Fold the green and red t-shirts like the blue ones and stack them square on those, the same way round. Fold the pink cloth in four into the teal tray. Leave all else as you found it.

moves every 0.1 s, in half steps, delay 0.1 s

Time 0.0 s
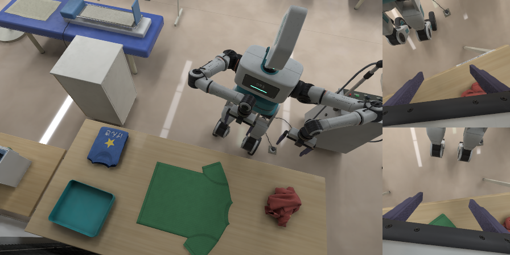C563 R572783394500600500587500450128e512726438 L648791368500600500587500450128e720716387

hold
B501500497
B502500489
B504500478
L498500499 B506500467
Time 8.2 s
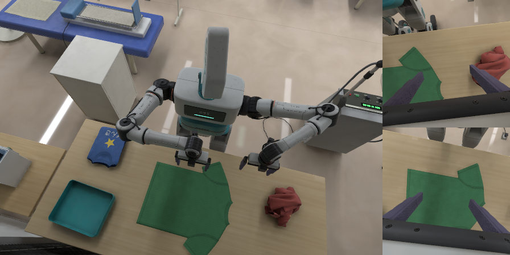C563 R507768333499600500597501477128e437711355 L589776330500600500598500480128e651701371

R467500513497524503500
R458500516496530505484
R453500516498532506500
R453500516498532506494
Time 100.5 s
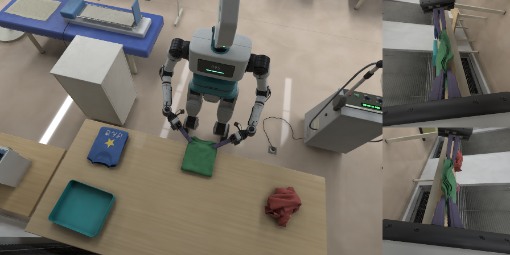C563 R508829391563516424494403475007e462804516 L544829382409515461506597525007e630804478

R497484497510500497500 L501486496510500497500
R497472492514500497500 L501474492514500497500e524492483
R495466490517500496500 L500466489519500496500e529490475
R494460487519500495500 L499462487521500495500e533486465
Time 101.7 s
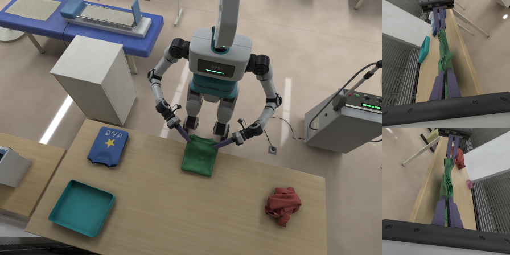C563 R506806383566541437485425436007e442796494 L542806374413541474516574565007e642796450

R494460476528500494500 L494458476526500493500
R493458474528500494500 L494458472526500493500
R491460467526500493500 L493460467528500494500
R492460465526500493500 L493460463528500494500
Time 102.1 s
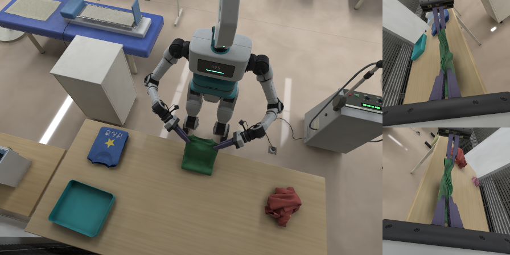C563 R504797377568550446481441422007e439792478 L541797368415550483520559578007e639790433

R492460465526500493500 L491460462526500495500
R493458469526500493500 L491458469526500495500
R493456474526500493500 L494456476526498493500e465466440
R495452485526500493500 L497452486526498493500
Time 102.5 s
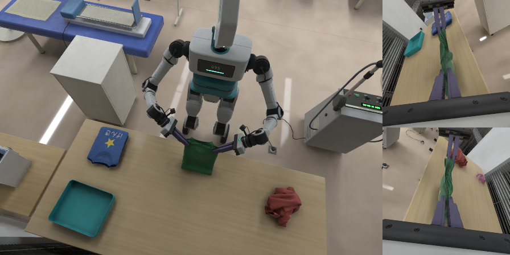C563 R503788369571556457479459411007e439784462 L539788361417556495522541589007e632783419

R498448495526500495500e506462446 L500448496526500493500
R499440502526500495500e507460449 L502440501526500493500
R500432504526500495500 L501434503524500494500
R500434504524500494500 L500434504524500494500
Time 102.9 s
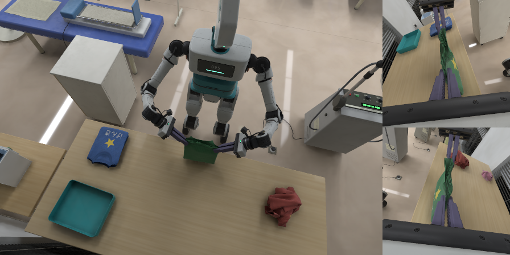C563 R502776368573560469477478405007e440775450 L539776360420560506523521595007e627774409

R502438505524500494500 L502438507524500494500
R503446514519500495500 L504446512519500495500
R505454526512500496500 L506454524512500496500
R511462543507500498500 L509462544509500499500
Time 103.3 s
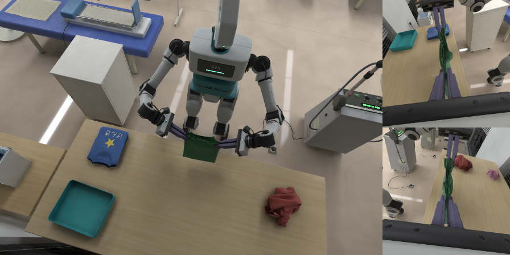C563 R503763371576561478477494403007e440767444 L540763362423562515524506597007e624765403

R515468557507500498500 L515466557507500498500
R513478556507500498500 L515478555507500498500e536496512
R509486544505500498500 L511486545e534496511
R506494524 L506496524
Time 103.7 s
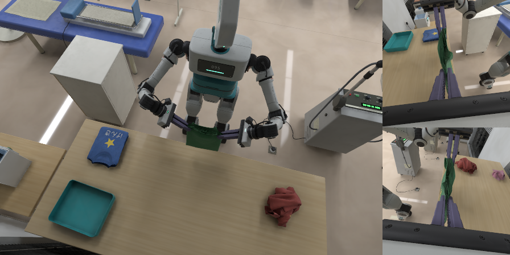C563 R505757382576562481476499403007e438768447 L542757373424562518523501597007e630765405

L502498507
hold
R500500500
L500500500502500501500
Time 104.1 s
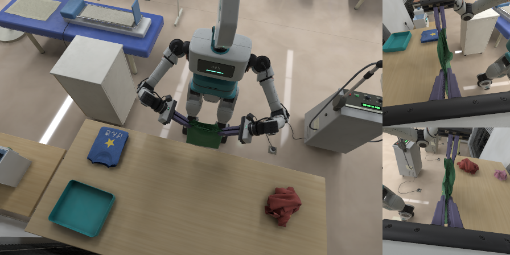C563 R506757384577561481476500403007e437768447 L543757375423562518523500597007e631765405

hold
hold
hold
hold
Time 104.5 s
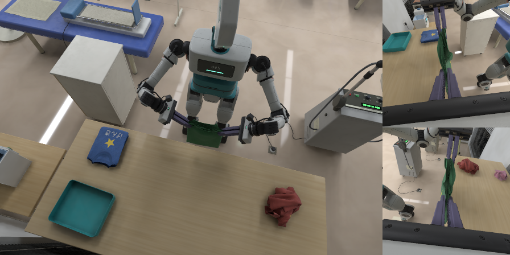C563 R506757384577561481476500403007e437768447 L543757375423561519523500597007e631765405

hold
hold
hold
hold
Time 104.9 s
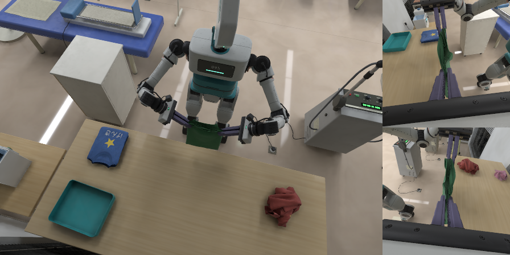C563 R506757384577561481476500403007e437768447 L543757375423561519523500597007e631765405

hold
hold
hold
hold
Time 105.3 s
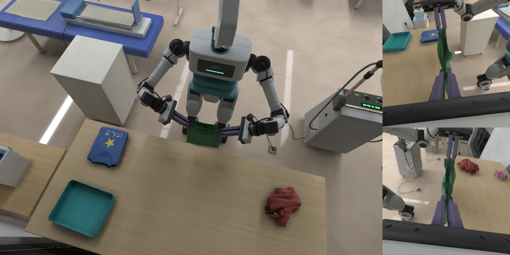C563 R506757384577561481476500403007e437768447 L543757375423561519523500597007e631765405

hold
hold
hold
hold
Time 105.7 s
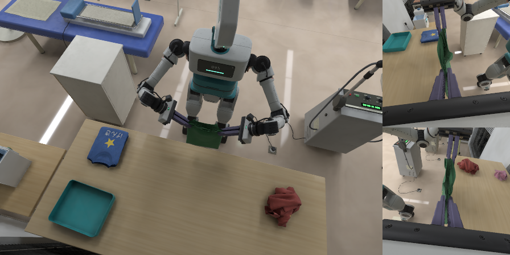C563 R506757384577561481476500403007e437768447 L543757375423561519523500597007e631765405

hold
hold
B500500495
B501500487
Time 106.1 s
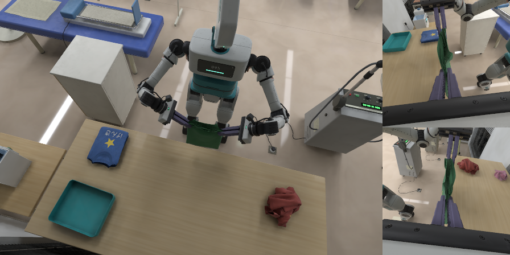C563 R506757384577561481476500403007e437768448 L543757375423561519524500597007e630765405

B501500478
B502500470
B502500462
R497500501 B502500454
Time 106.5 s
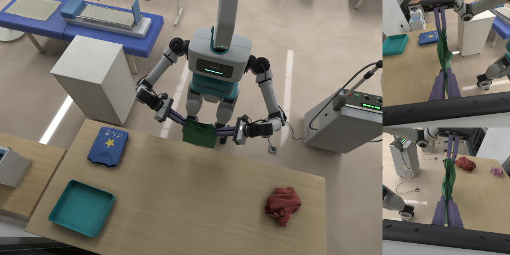C563 R498757387575561475469500405007e433768457 L534757375425561524531500595007e622765397

L497500501 B503500447
L497498501 B503500441
B504500435
B504500430
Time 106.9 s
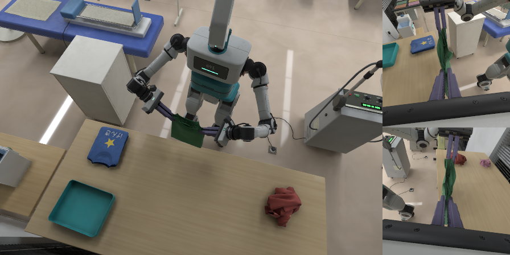C563 R479757395570561463454500411007e428768476 L513757378430561537546500589007e603765384

B504499426
B504499423
R499500502 L499500502 B504500420
L500500500500502500500 B504500419
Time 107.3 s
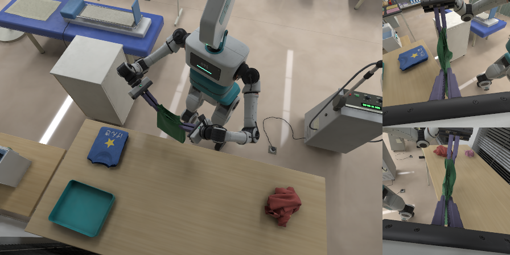C563 R458757412560561448435500424007e426768503 L486757387440561552565500576007e574765372

B504500419
B504499419
B504499420
B504500422
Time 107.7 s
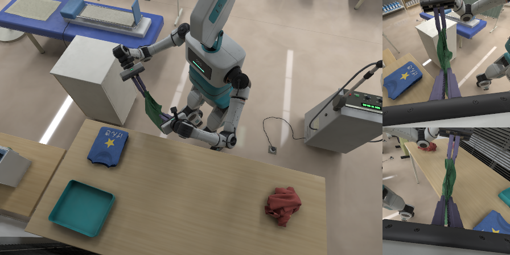C563 R437757438543561434416500445007e431768531 L458757406457561566584500554007e542765368

B504500426
R500500500502500501500 B504500430
R500500500 B504500435
B503500440
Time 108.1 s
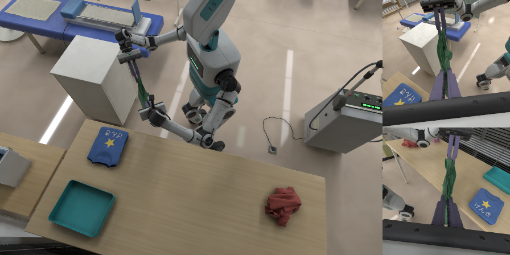C563 R428757458530562427407500462007e440768553 L442757423471561573593500537007e514765370

B503500447
B503500454
L501500498 B502500461
B501500469
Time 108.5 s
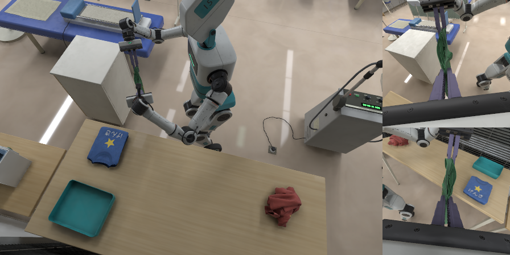C563 R423757476518562423403500477007e449768567 L431757439483561577597500522007e496765375

R501498498 B501500478
B501500486
L501500496500498500500
B505500499
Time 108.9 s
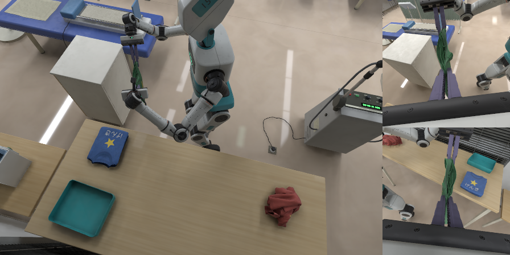C563 R422757483513562422401500483007e453767571 L428757446487562578599500517007e491765377

R501500498 B513500501
B523500500
B533500500
L498502499500502500500 B541500500
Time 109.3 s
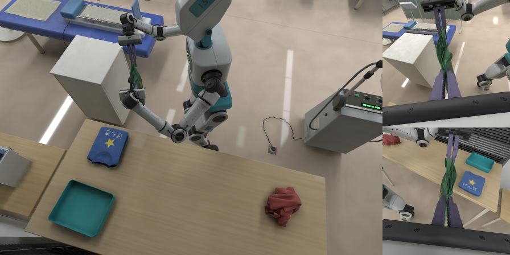C563 R413756481513562423401500483007e444768569 L420756444486561578598500518007e482765375

B548500500
B554500500
B560500500
B564500500
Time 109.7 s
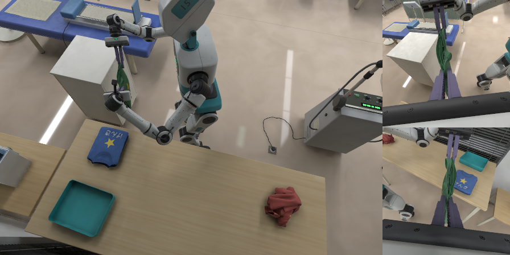C563 R394756477513562423401500483007e421767565 L400757440487561578599500517007e459765371

B567500500
B569500500
B569500500
B567500500
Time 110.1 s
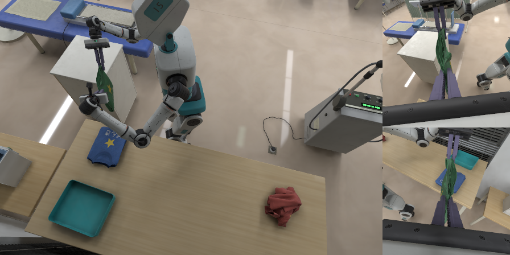C563 R364757472513562423401500483007e391767560 L371757435487561578599500517007e430765366

B565500500
L502498501 B561500500
B556500500
B550500500
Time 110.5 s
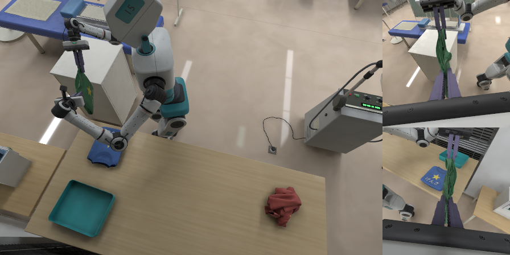C563 R336757467514562423401500483007e365767555 L343757430487561578599500517007e403765361

B543500500
B535500500
B526500500
B517500500
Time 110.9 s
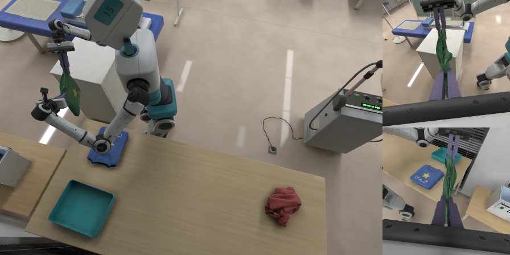C563 R319757464514562423401500483007e349767552 L325757427487561578599500517007e387765358

B508500500
B502500503
B500500510
B501500519
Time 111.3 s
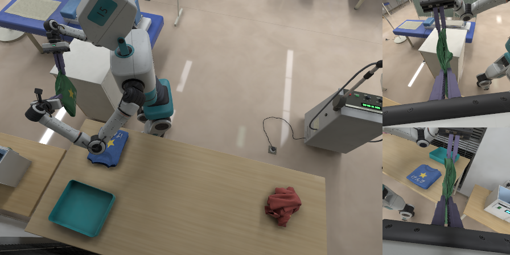C563 R316757463514562423402500482007e346767550 L323757426486561578598500517007e387765357

B503500527
L499500497 B504500535
R501500498 B505500542
L501500498 B505500549
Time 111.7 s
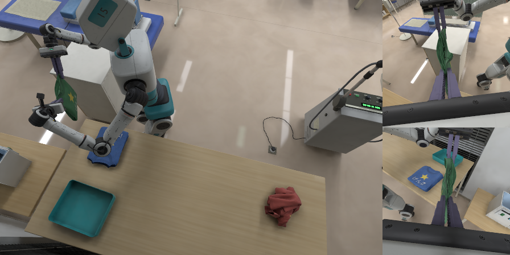C563 R316757452521562424404500473007e337768541 L326757415479561576596500526007e397765352

B506500556
B507500562
L501500498 B507501567
B507501571
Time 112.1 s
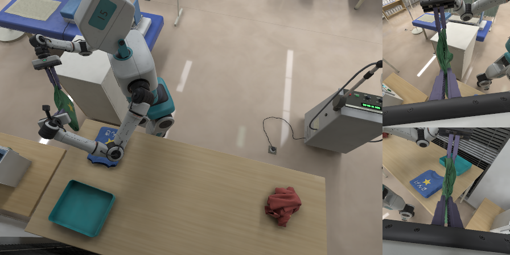C563 R319757430534562429410500457007e323768520 L335757396466561571590500543007e417765347

B508501575
L502498501500498500500 B508500578
R500500500 B508500581
B508501582
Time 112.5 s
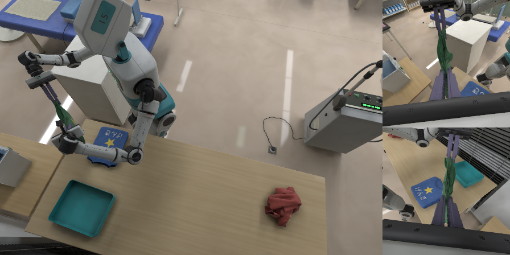C563 R328757404549562439422500437007e311768492 L352757374450561561578500563007e444765345

B508501582
B508501581
R500500500 L500500500 B509500580
B508500578
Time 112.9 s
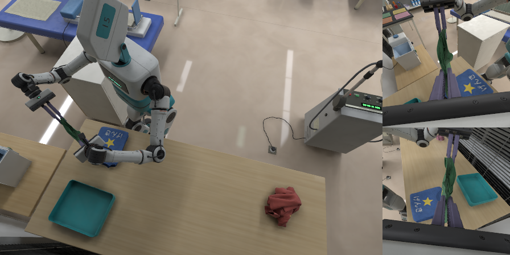C563 R345757378563562453440500420007e306768459 L375756355436561547560500580007e471765350

B508500576
B507501572
B507501567
B506501561
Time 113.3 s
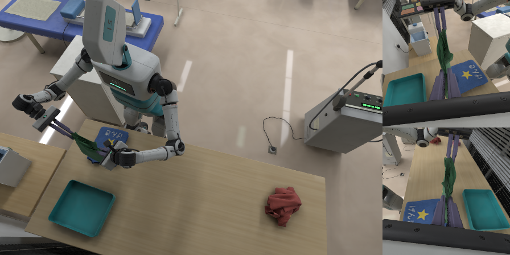C563 R365757359572562468460500409007e309768430 L400757344428561531540500592007e494765360

B506500555
R497498501 B505500549
L497500501 B504500542
B503500535
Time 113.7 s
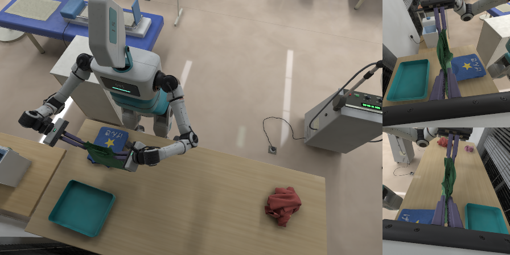C563 R383757348576562482476500403007e314767411 L420757339423561518523500597007e508765370

R499500502 B503500527
R497500501 B502500518
L498500499 B501500510
R497500501
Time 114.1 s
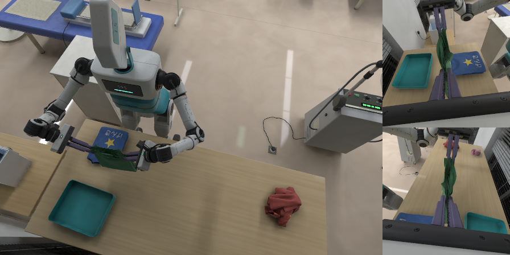C563 R389757345577562486482500402007e317767404 L427757338422561514517500598007e513765374

hold
hold
hold
hold
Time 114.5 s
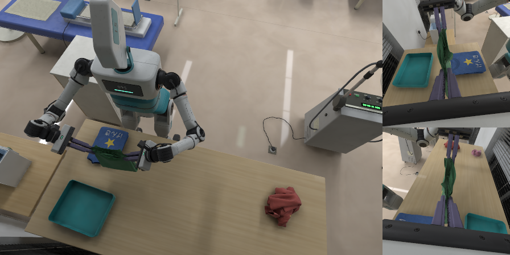C563 R389757345577562486482500402007e317768404 L427757338422561514517500599007e513765374

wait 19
R494500515503500499500 L494500515503500499500
R488500532504500500500 L488500532504500500500
R480500552507500498500 L479500550507500498500
R476500563509500499500 L476500563509500499500
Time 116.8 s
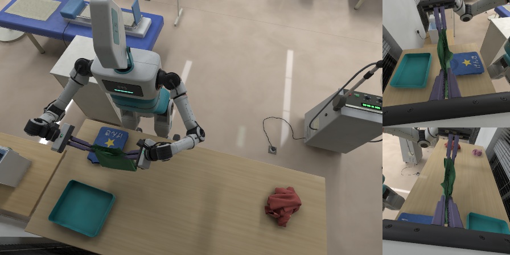C563 R388757349578562487482502402007e314769407 L425757343422561515517498599007e513766375

R473502569510500497500e455500549 L473500569509502499500
R473502571510500497500e451494556 L473500569510502497500
R473502569510500497500 L473502569511502498500
R475502570511500498500 L474502567511502500500
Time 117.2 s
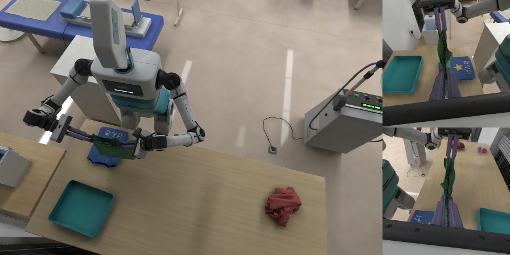C563 R382757364578561490481509402007e305769419 L419757357424562520518491598007e513769376

R476502568511500498500 L475502565509502499500
R476502568511498498500 L477502566510502497500
R476504568510498497500 L477504566511500498500
R476504568510500497500 L477504566511500498500
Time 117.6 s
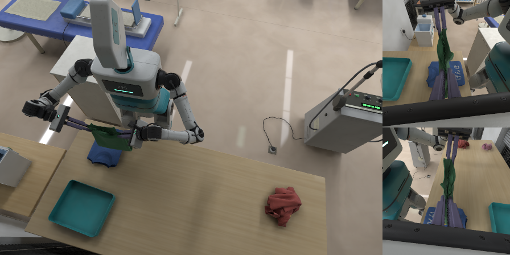C563 R377757379580560495481517403007e299770432 L414757372425561525519484597007e511771377

R478506569511500498500 L477506566511502498500e482516502
R479510567513500499500 L477508566513502499500
R479516567515500499500 L479514565514502497500
R480520567516498498500e499518564 L479518565514502497500
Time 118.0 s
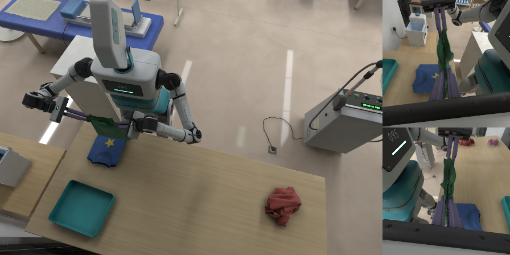C563 R372759394580559499480525405007e295770447 L408759386426559531519474595007e508775377

R480524567514500497500e506520569 L479524565514502497500
R479526565514500497500e505510577 L481526561513502499500
R484522554511500498500e505504564 L484522552511502498500
R490516537509498499500e502500544 L490516537
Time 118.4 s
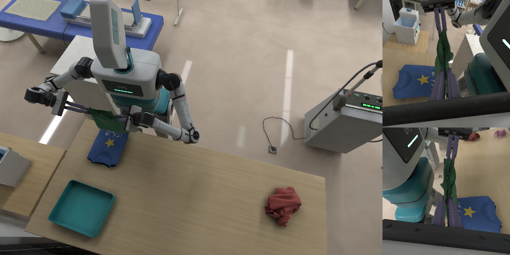C563 R367764408582557504480535408007e296774462 L404764400427557538520465592007e505780380

R495508519e500496523 L495508518504500500500
Re499496508
R500500500
hold
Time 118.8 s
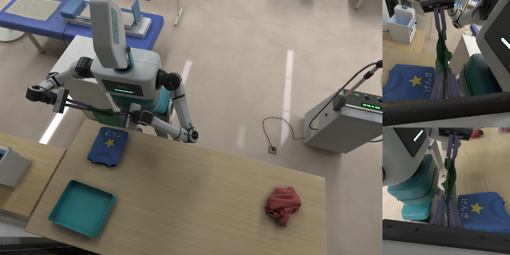C563 R366766412582557506481537409007e296773465 L403766404428557539520462591007e505781381

hold
hold
hold
hold
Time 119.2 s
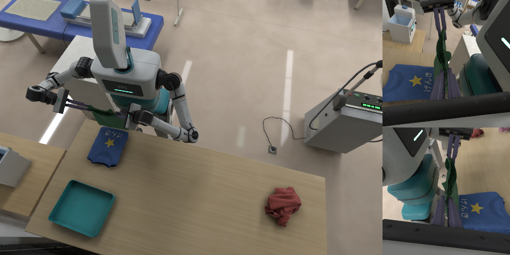C563 R366766412582557506481537409007e296773465 L403766404428557539520462591007e505781381

hold
hold
hold
hold
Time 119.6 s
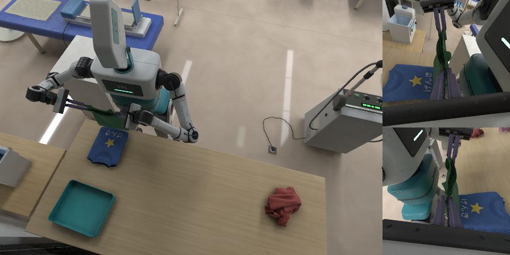C563 R366766412582557506481537409007e296773465 L403766404428557539520462591007e505781381

hold
hold
hold
hold
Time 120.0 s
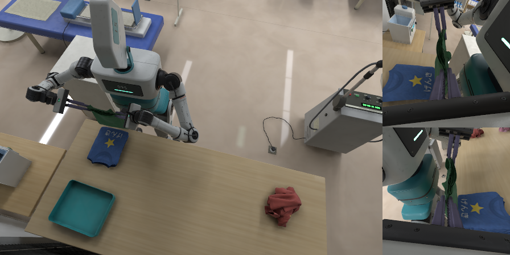C563 R366766412582557506481537409007e296773465 L403766404428557539520462591007e505781381

hold
hold
hold
hold
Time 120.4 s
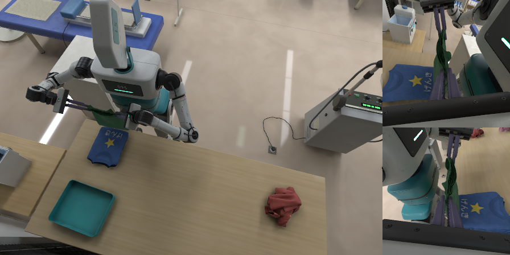C563 R366766412582557506481537409007e296773465 L403766404428557539520462591007e505781381

hold
hold
R500508500 L500506500
R500514500503500499500 L500514500503500499500
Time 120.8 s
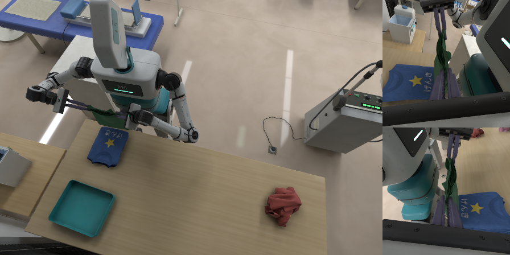C563 R366766412582557506481537409007e297774465 L403766404428557539520463591007e505781381

R501522498505500498500e498496516 L501524498505500498500
R498528495507500498500e491482522 L500528494505500498500
R496530488506500500500e492484510 L497530486507500498500
R494528476506500500500e491490495 L493530478507500498500
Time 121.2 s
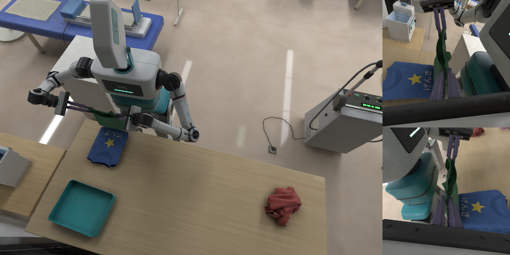C563 R366771411582556508481541411007e296772468 L403771403428556541519459589007e507783384

R491528462507500498500 L492528465507500498500
R490528453509502499500 L490526453509500499500
R489528451509502499500 L491528451510500497500
R490528453507500498500 L492530454508500497500
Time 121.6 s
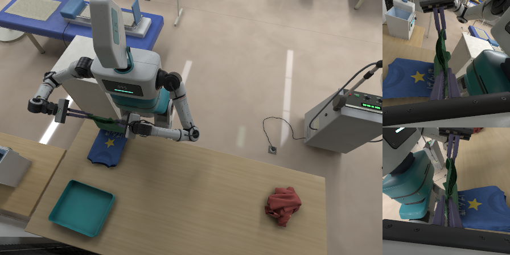C563 R364778402583555511481546413007e294770461 L401777394429554545519454586007e506785385

R491530456507500498500 L491530456507498498500
R491532458507500498500 L491532458507498498500
R491532458507502498500 L491532458507500498500
R491532458507502498500 L491532458507500498500
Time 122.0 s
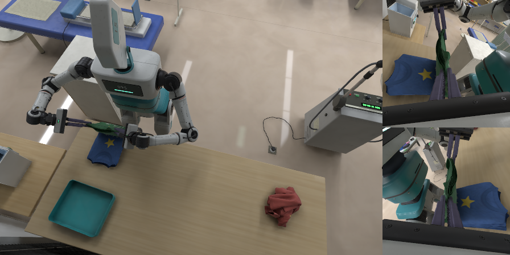C563 R362784393584552515483552416007e295773452 L399784385430552548518448584007e503786385

R492532460509500499500 L492532460508498497500
R492532460509500499500 L491532462508498497500
R492532465506500500500e508504467 L493534463507500498500
R491532467506502500500e502496473 L494534466507500498500
